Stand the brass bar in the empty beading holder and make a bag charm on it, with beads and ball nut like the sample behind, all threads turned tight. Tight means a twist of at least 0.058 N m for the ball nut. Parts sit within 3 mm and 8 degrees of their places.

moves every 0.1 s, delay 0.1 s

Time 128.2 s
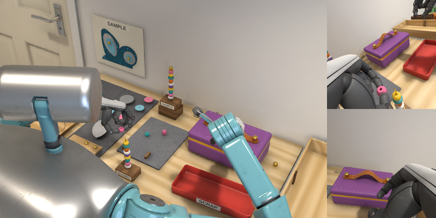C537 R538699477469587540579500562013t515527624i516567626m506544574e561695384 L466713500524590464416500445005t518468606i518440608m506456567e375713512

L507500490
L507500490
L505501493
L503502496
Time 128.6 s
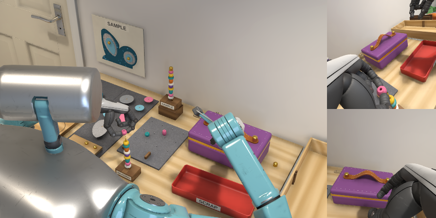C537 R538699477469587539579500562013t515527624i516567626m506544574e561695384 L468713496524591465416501445005t518468606i518440608m506456567e379714512

L501502498
L500502499
L500502500
L500503500
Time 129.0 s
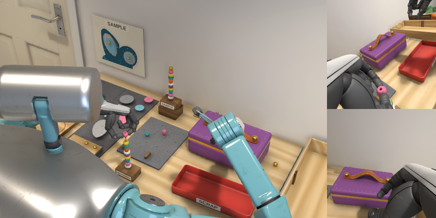C537 R538699477469587540579500562013t515527624i516567626m506544574e561695384 L469713495523591465416501445005t518468606i518440608m506456567e380714511

L500505500
L500506500
L500508500
L500509500
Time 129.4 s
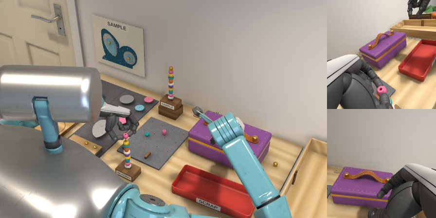C537 R538699477469587539579500562013t515527624i516567626m506544574e561695384 L469715495524591465416501445005t518468606i518440608m506456567e379715511

L500506500
L500503501
L500502501i500501500
L500502500t500501500i500499500
